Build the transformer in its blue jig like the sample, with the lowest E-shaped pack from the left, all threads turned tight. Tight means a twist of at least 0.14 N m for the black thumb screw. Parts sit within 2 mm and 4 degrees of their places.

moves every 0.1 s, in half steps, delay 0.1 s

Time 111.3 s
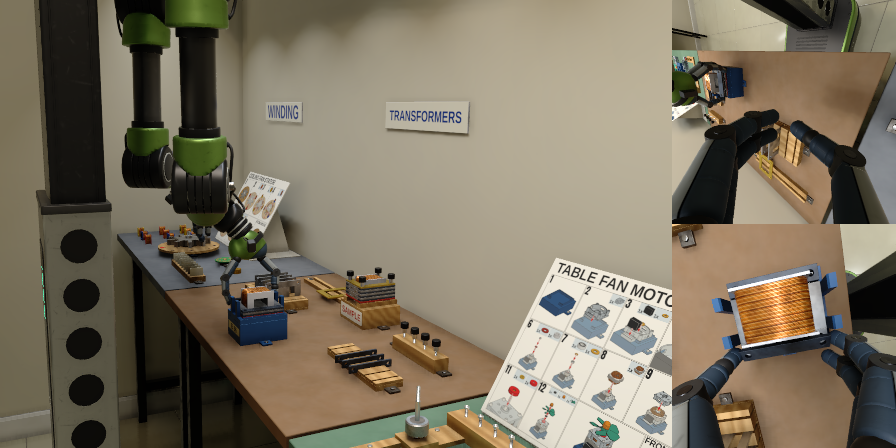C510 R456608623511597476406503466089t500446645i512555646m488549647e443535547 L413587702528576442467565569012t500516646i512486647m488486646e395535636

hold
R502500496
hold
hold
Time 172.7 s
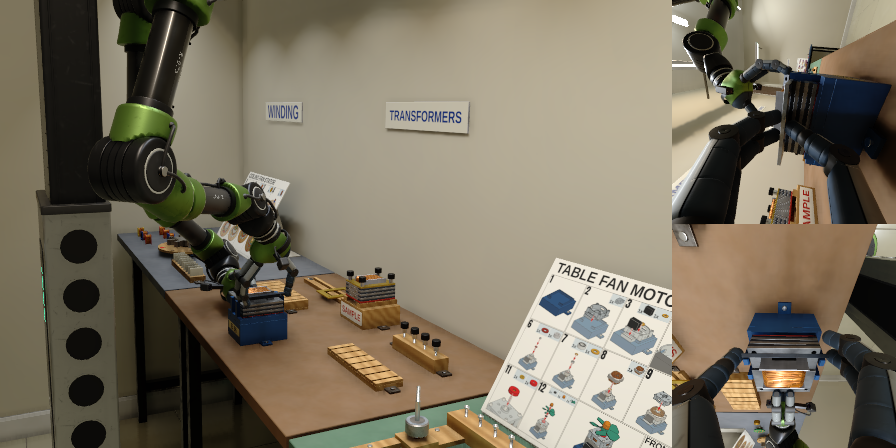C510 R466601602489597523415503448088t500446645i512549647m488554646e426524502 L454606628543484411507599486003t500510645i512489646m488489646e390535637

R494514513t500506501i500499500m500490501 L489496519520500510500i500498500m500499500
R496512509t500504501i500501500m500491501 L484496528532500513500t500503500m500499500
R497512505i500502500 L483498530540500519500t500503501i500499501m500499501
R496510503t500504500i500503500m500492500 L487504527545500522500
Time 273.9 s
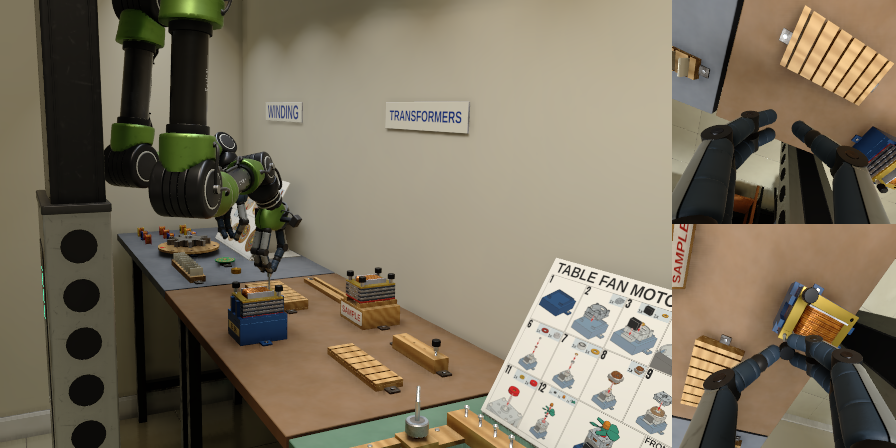C510 R467591626497600495446494416007t500488644i512512646m488512646e440534530 L435584690496600497572501431016t500517646i512484647m488484647e387533626

R498512499
R498510499
hold
hold
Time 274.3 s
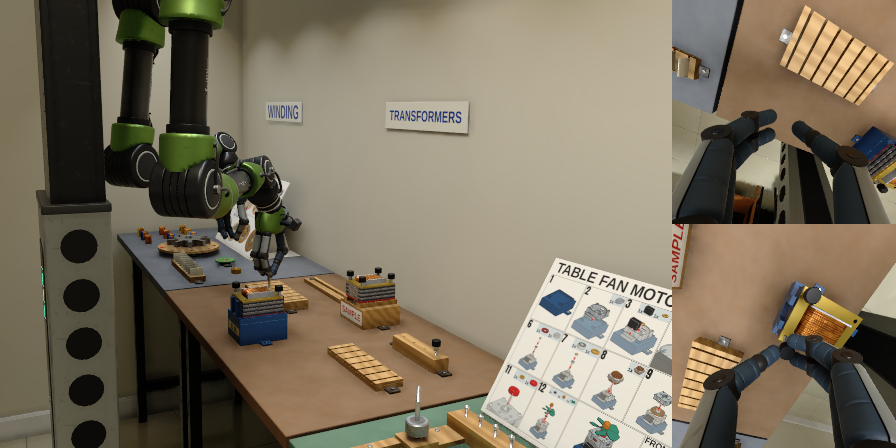C510 R467593626497600495446494416007t500488644i512512646m488512646e440534530 L435584690496600497572501431016t500517646i512484647m488484647e387533626

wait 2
R498502499
R498506499
R498510499
R499514497
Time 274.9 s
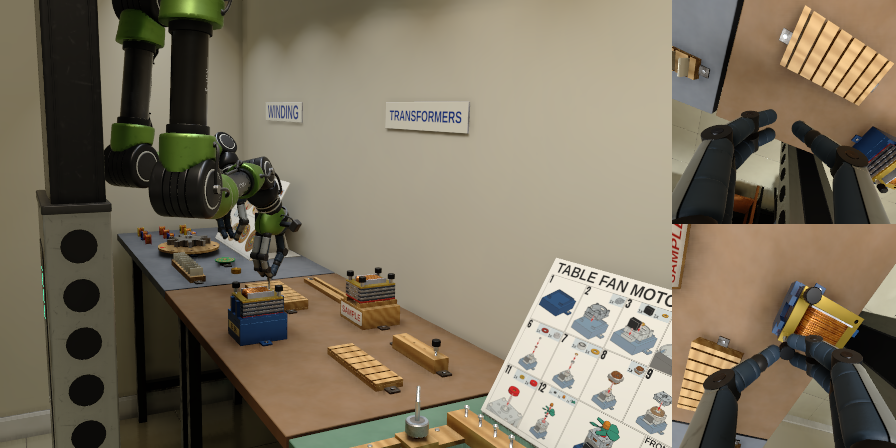C510 R467593626497600495446494416007t500488644i512512646m488512646e440534530 L435584690496600497572501431016t500517646i512484647m488484647e387533626

R499516497
R501516498t500509496i500490496
R500514500
R498510499
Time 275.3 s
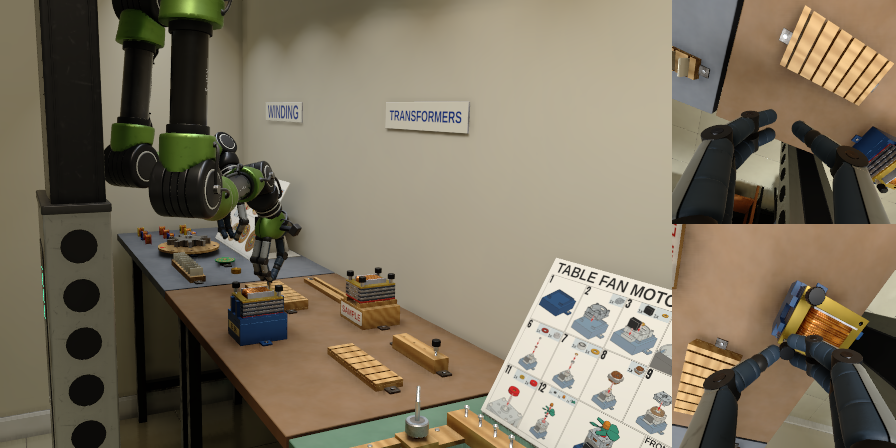C510 R467596626497600495446494416007t500488644i512512646m488512646e440534530 L435584690496600497572501431016t500517646i512484647m488484647e387533626

R498506499
R498504499500502500500
R501502498500516500500
R501500498500534500500
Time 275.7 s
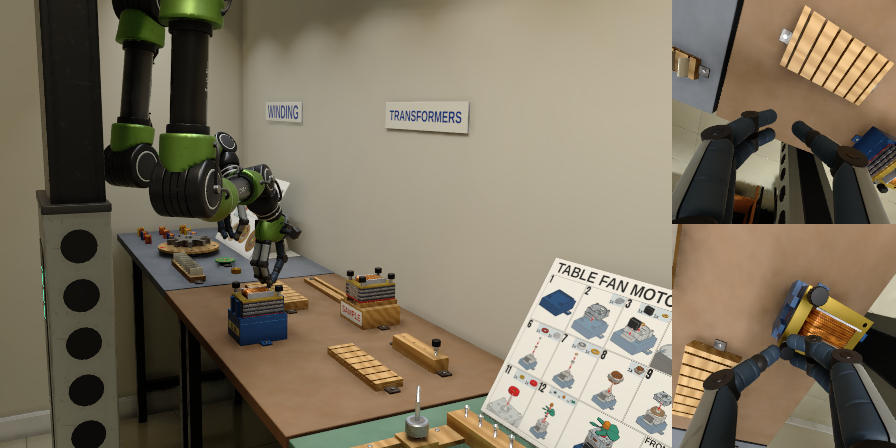C510 R467597626497600495446494416007t500488644i512511646m488512646e440534530 L435584690496600497572501431016t500517646i512484647m488484647e387533626

R502500496500562500500
R502500496498588499500
R502500496498612499500
R501500494499628497500
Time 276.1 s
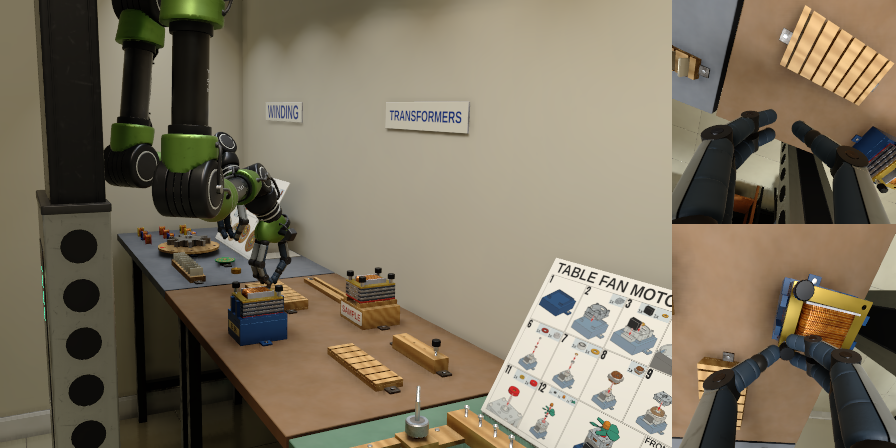C510 R467598625495600495424493435007t500488644i512511646m488513646e441534532 L435584690496600497572501431016t500517646i512484647m488484647e387533627

R501498494499638497500
R501498494501640498500
R500498496499634497500
R498498495498620499500t500509497i500492497m500490496
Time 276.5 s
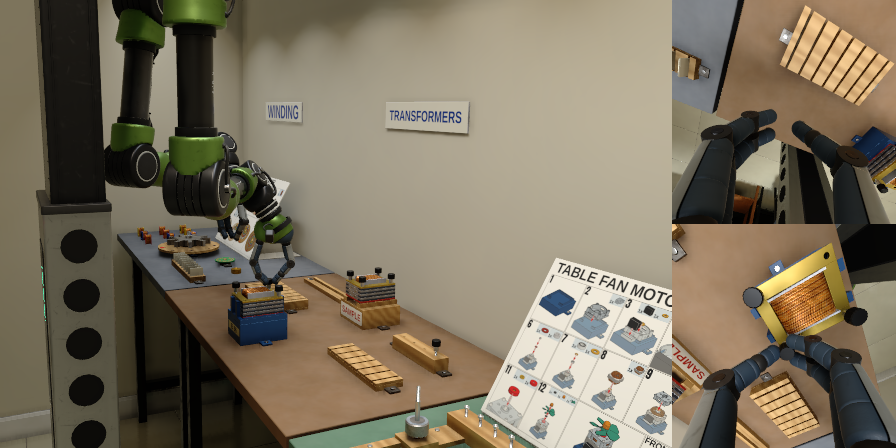C510 R467598625493600499400493505007t500488644i512511646m488513646e443535540 L435584690496600497572501431016t500517646i512484647m488484647e387533627

R499498497498596499500
R499498497500570500500t500507498i500494498m500493498
Rt500502499i500498499m500497499
R501500498500514500500t500499500i500501500m500501500
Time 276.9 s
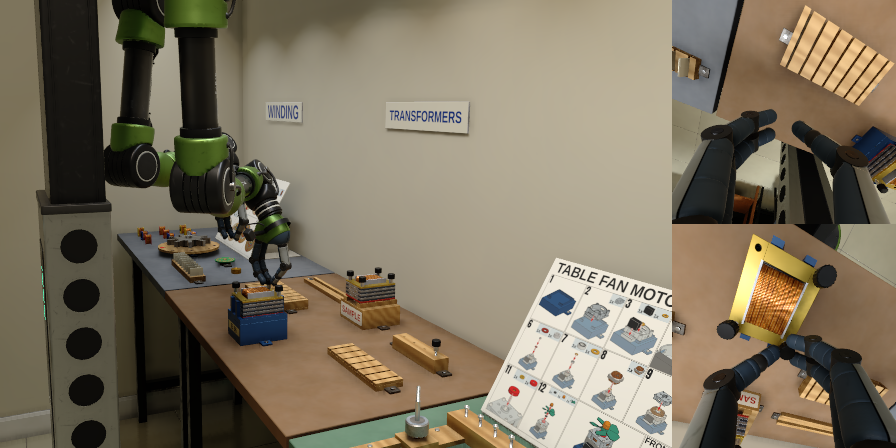C510 R467598624495600503421494561007t500488644i512511646m488513646e444535548 L435584690496600497572501431016t500517646i512484647m488484647e387533626

Rt500498500i500502500m500502500
Rt500497500i500503500m500503500
Rt500497500
hold
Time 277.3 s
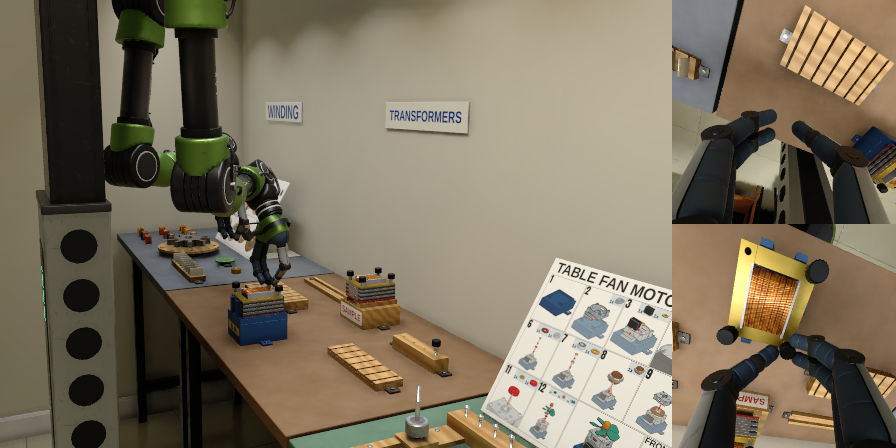C510 R467598624495600503425494566013t500485645i512515646m488516646e444535549 L435584690496600497572501431016t500517646i512484647m488484647e387533626

Ri500500499
R498498499i500500499
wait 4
R498494499500492500500
R498488499500482500500
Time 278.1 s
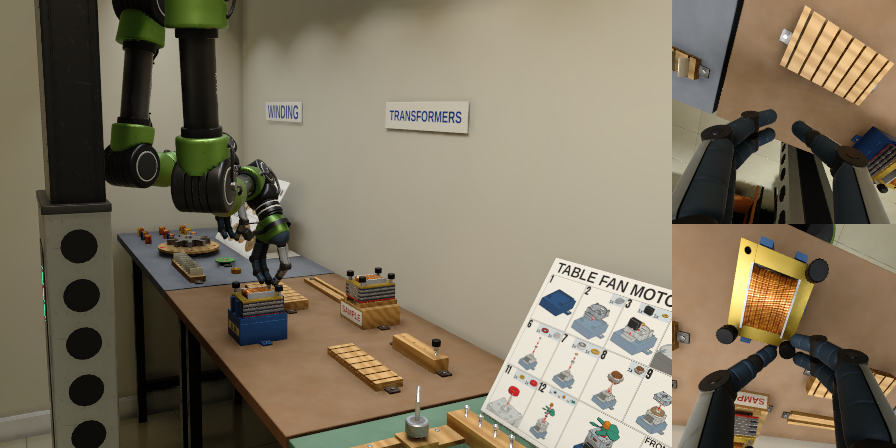C510 R467598625495600503424494565015t500484645i512516645m488517646e444535549 L435584690496600497572501431016t500517646i512484647m488484647e387533626

R498478499500464500500
R501470498500446500500i500501501
R512464493500434500500t500498500i500502501m500501500
R527462482500432500500t500499501i500501501
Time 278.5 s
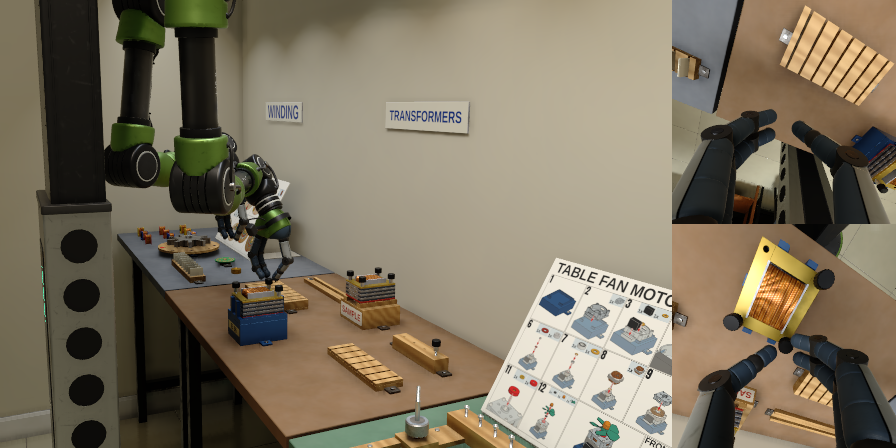C510 R467593625494600501410494543016t500483645i512517646m488517646e443535546 L435584690496600497572501431016t500517646i512484647m488484647e387533627

R555470464501452498500t500499501
R581480446501478498500
R605494429501504498500t500499500
R620504418501522498500
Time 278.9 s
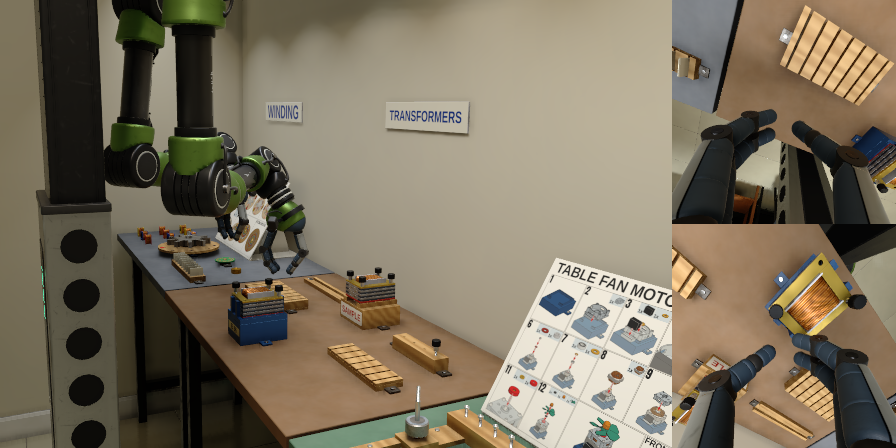C510 R477589619494600500403494524018t500482646i512517647m488518646e442535540 L435584690496600497572501431016t500517646i512484647m488484647e387533627

R626512414501532498500
R628518413499538497500
R631522412499538497500
R631522412499538497500
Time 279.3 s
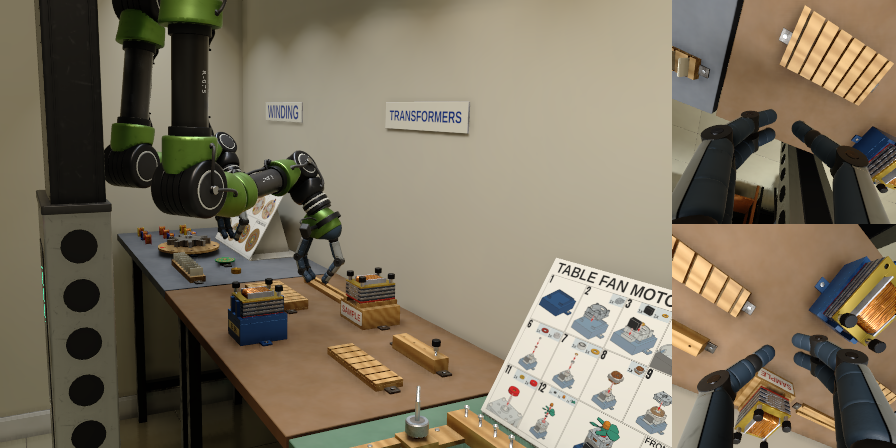C510 R498591605494600502409494540019t500481645i512517647m488518646e439535537 L435584690496600497572501431016t500517646i512484647m488484647e387533626

R631522412499538497500
R631522412499540497500
R631522412499540497500
R631522412499540497500
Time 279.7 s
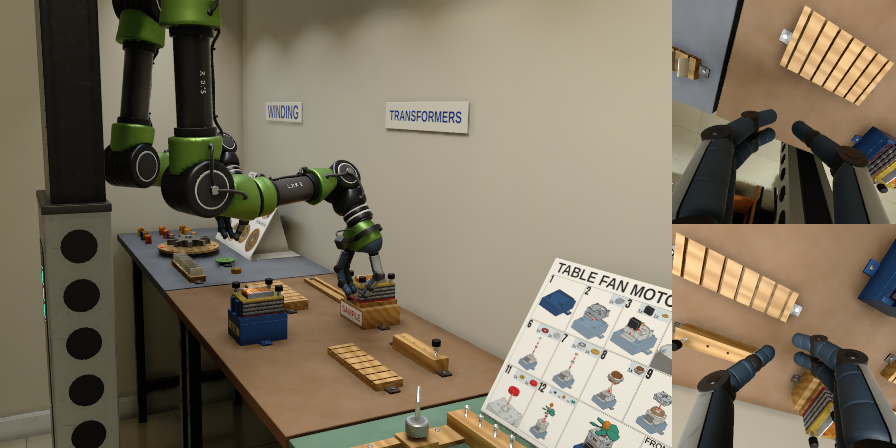C510 R520595591495600503419494559019t500481645i512517647m488518646e442535543 L435584690496600497572501431016t500517646i512484647m488484647e387533626

R631522412499538497500
R631522412499538497500
R624524418499536497500
R609526426499532497500
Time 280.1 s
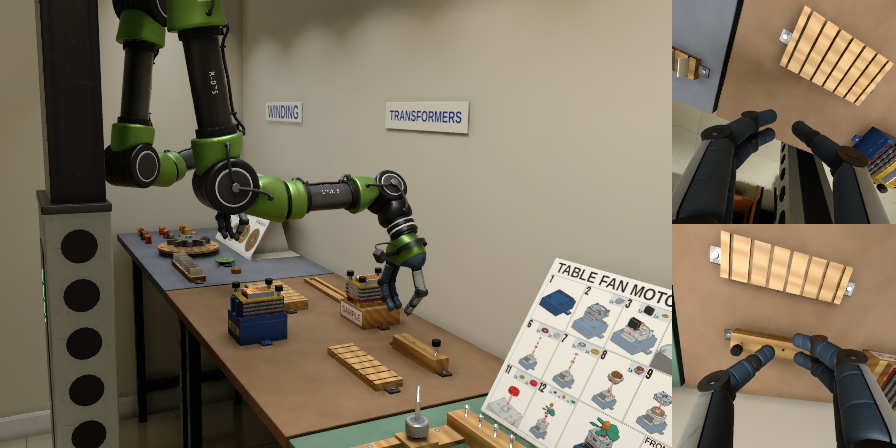C510 R542599576496600504434494575019t500481645i512517647m488518646e453534549 L435584690496600497572501431016t500517646i512484647m488484647e387533626

R582530446499524497500
R553530463499516497500
R527524480499510497500
R511516492
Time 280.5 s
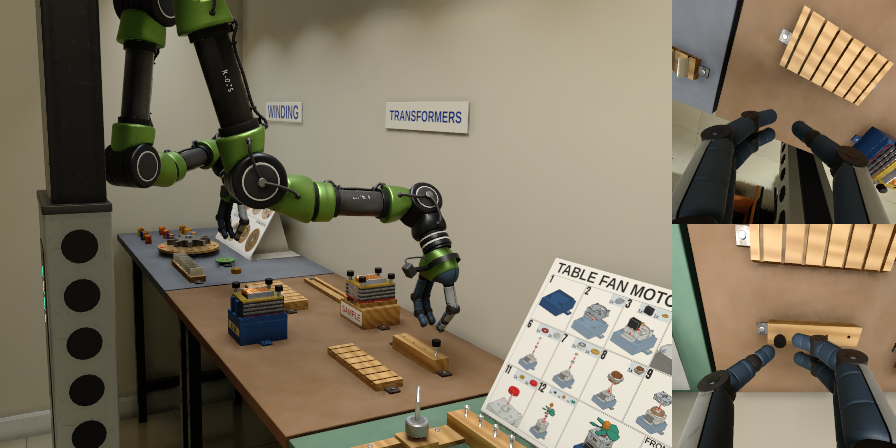C510 R556605567497600504444495583019t500481645i512517647m488518646e467531552 L436584690496600497572501431016t500517646i512484647m488484647e387533626

hold
hold
hold
hold
hold
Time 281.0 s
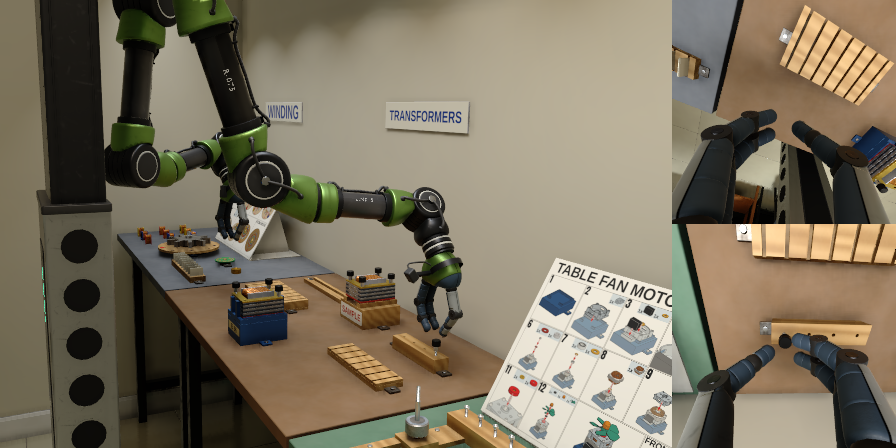C510 R556606567498600504445496584019t500481645i512517647m488518646e468531552 L435584690496600497572501431016t500517646i512484647m488484647e387533626

R498502499
R498506499
R498512499
R500518500
R500524500
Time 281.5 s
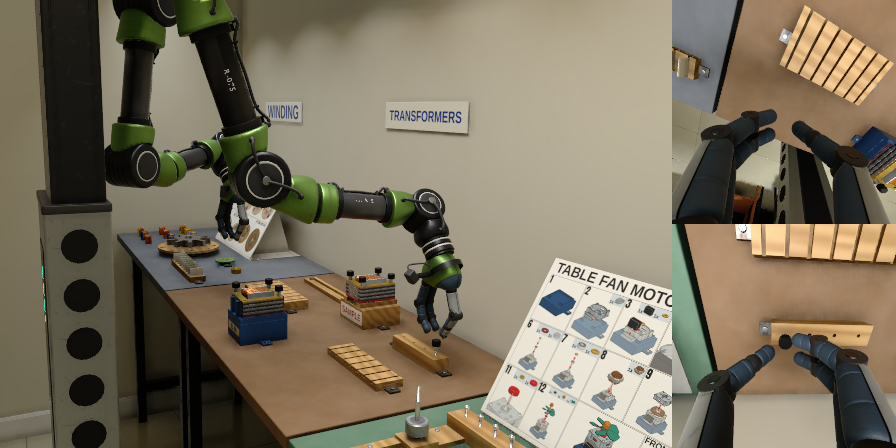C510 R556607567498600504445496584019t500481645i512517647m488518646e468531552 L435584690496600497572501431016t500517646i512484647m488484647e387533626

R500526500
R498522499
R500516500t500504500i500496500m500496500
R500510500t500505500i500495500m500495500
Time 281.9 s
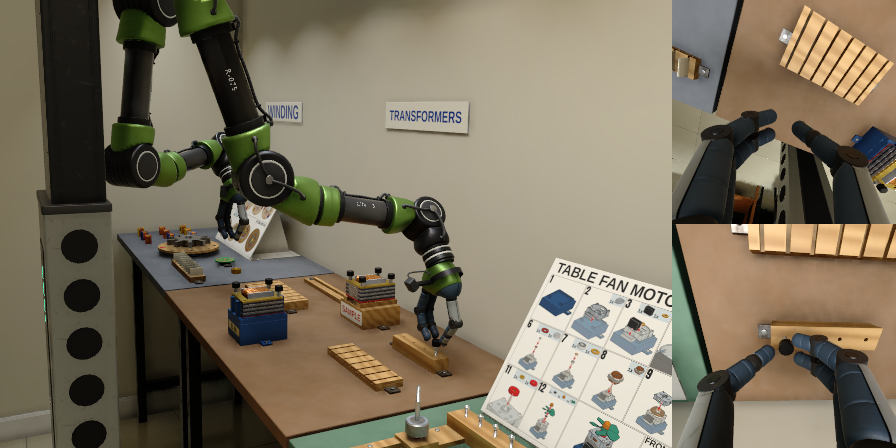C510 R556611567497600504445496584019t500481645i512517647m488518646e469531553 L435584690496600497572501431016t500517646i512484647m488484647e387533626

R498506499i500495500
Rt500505500i500495500m500495500
Rt500501500i500499500m500499500
Rt500505498i500497498m500497498
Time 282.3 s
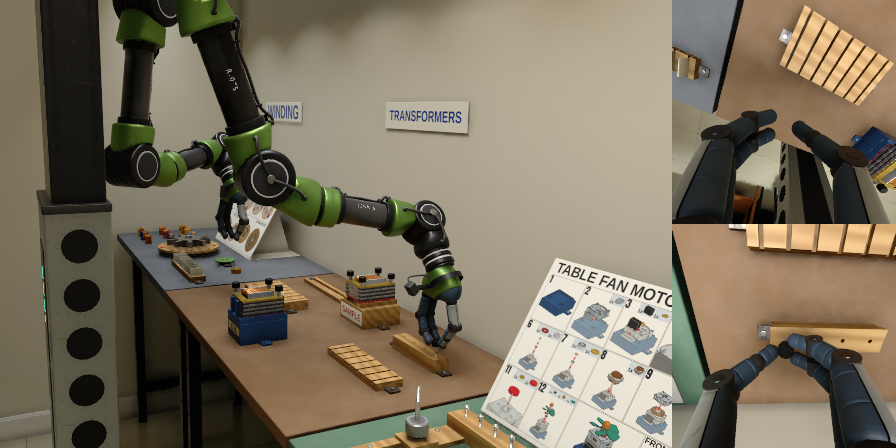C510 R557613567498600504445496584010t500486646i512513647m488513647e470530553 L435584690496600497572501431016t500517646i512484647m488484647e387533626

Rt500509496i500493497m500493497
R498498499t500512494i500490496m500490496
R500492500t500511495
R500480500
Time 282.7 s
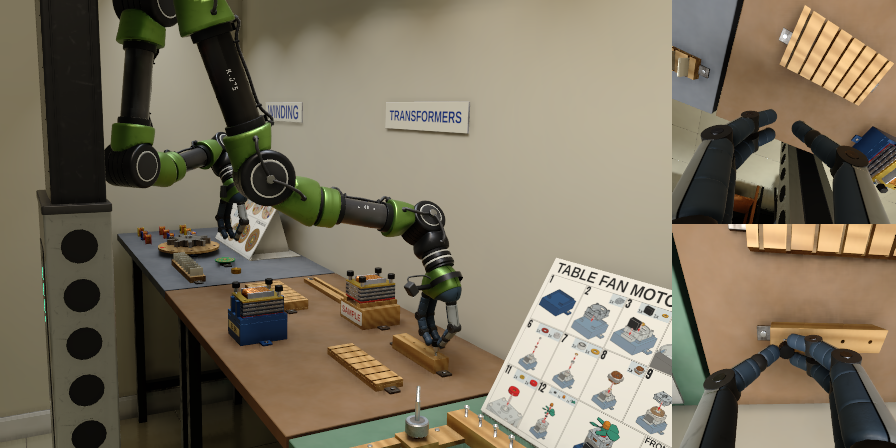C510 R556613567498600504445496584007t500488644i512512646m488513646e470531553 L435584690496600497572501431016t500517646i512484647m488484647e387533626

R497466501
R493448501500498500500
R488434503500492500500
R466428510500480500500
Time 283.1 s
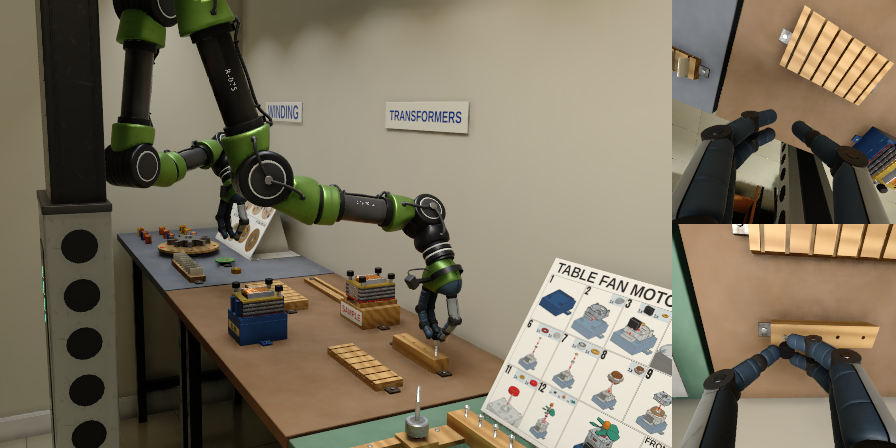C510 R556607567498600504445496583007t500488644i512512646m488513646e467531552 L435584690496600497572501431016t500517646i512484647m488484647e387533626

R439432520500464500500
R402444533499444502500
R375456542499428502500
R358464547499416502500
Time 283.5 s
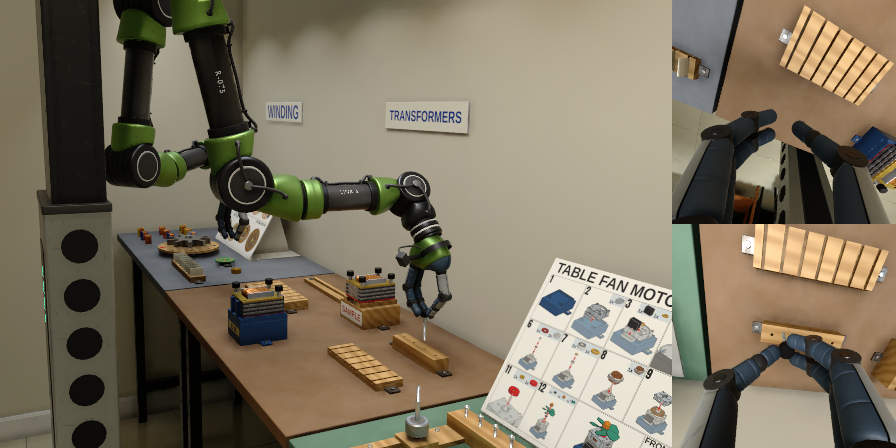C510 R548597570497600503431496573007t500488644i512512646m488513646e457534549 L436584690496600497572501431016t500517646i512484647m488484647e387533626

R351468551501412503500
R349470551501410503500
R349472551501410503500
R349472551501410503500
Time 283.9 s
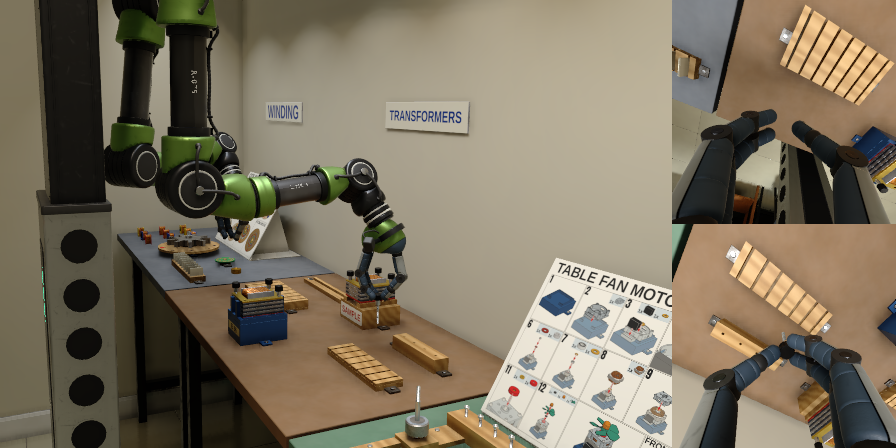C510 R521591580495600500403495526007t500488644i512512646m488513646e432534536 L435584690496600497572501431016t500517646i512484647m488484647e387533627

R347472551501410503500
R347472551503410504500
R347472551503410504500
R347472551503410504500
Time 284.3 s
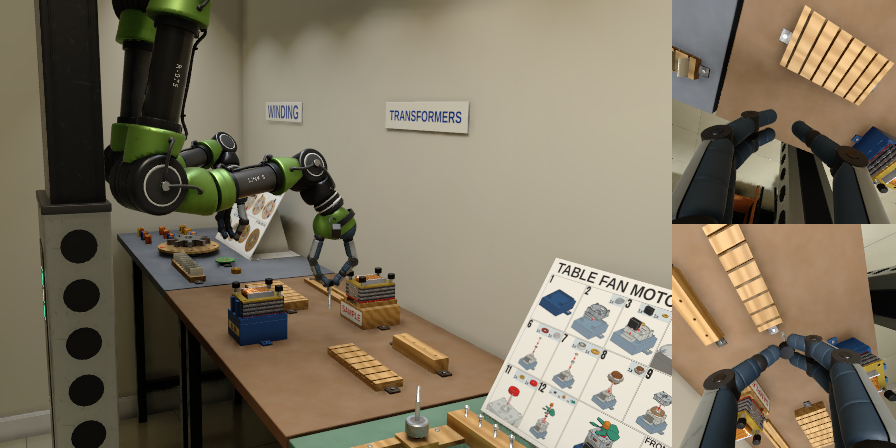C510 R499587587495600497402495481007t500488644i512512646m488513646e424531524 L435584690496600497572501431016t500517646i512484647m488484647e387533627

R349472551501410503500
R350476552500412504500
R356482550500414504500
R378496541500428504500
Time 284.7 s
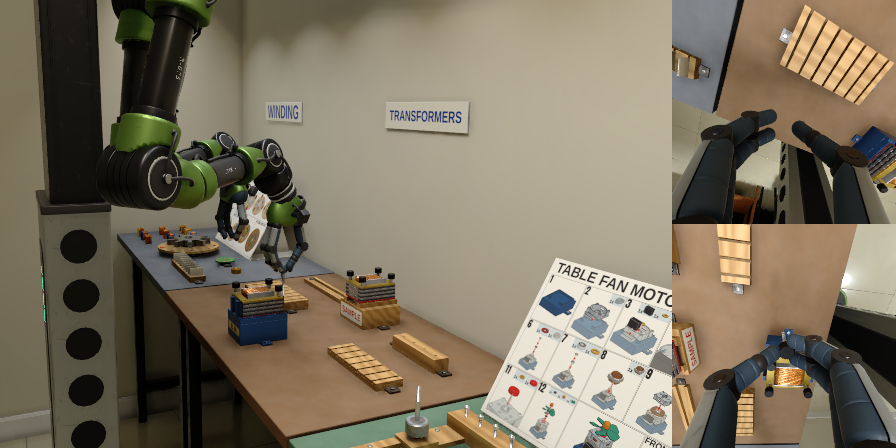C510 R474582596497600494424494435007t500488644i512512646m488513646e427527509 L435584690496600497572501431016t500517646i512484647m488484647e387533627

R402512533502444505500
R439526521503464504500
R465534512
R485528504
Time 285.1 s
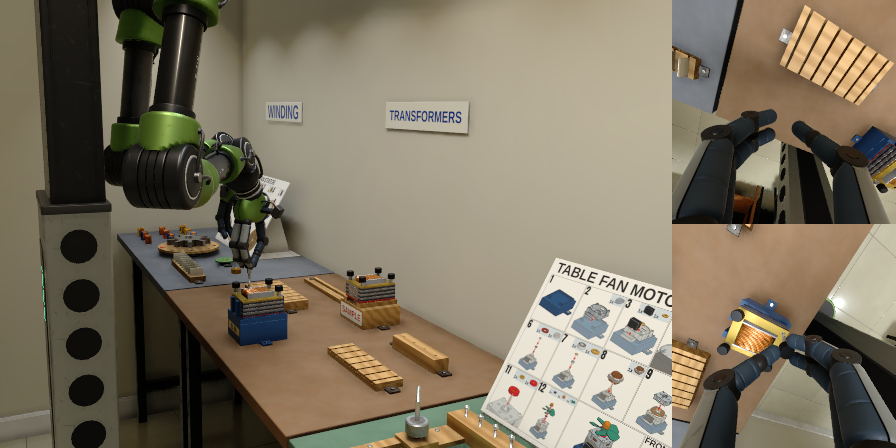C510 R457582602497600493452493412007t500488644i512512646m488513646e437526505 L435584690496600497572501431016t500517646i512484647m488484647e387533626

R495518502499498502500
R498510499
hold
hold
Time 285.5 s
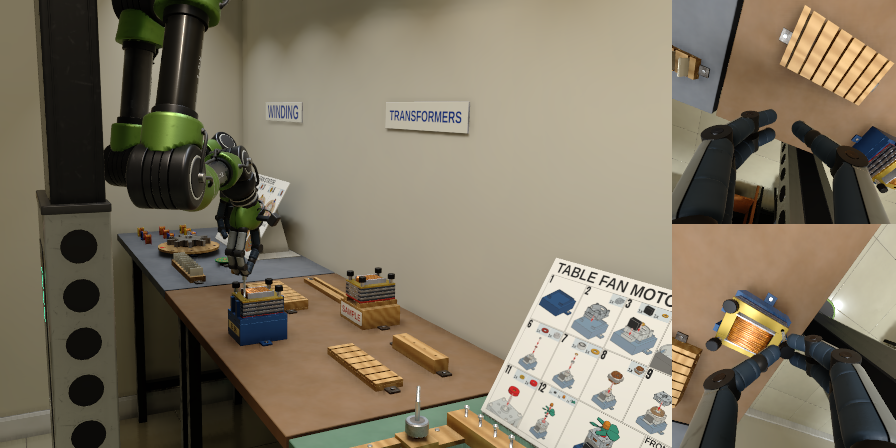C510 R455586602497600493455492411007t500488644i512512646m488513646e438527505 L435584690496600497572501431016t500517646i512484647m488484647e387533626

hold
hold
hold
hold
R500500500
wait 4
R499502502501500498500t500509496i500490496m500490496
hold
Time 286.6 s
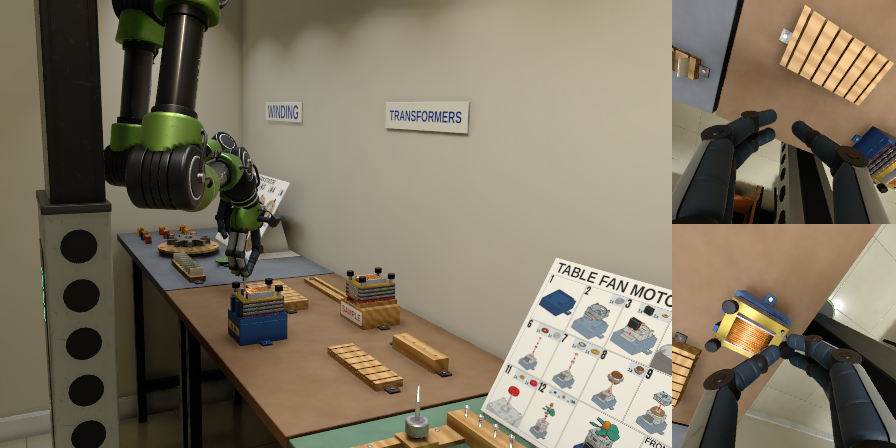C510 R455587603497600493455492411007t500488644i512512646m488513646e438527505 L435584690496600497572501431016t500517646i512484647m488484647e387533627

R499504502
R498504499498500499500
R498506499
R498508499
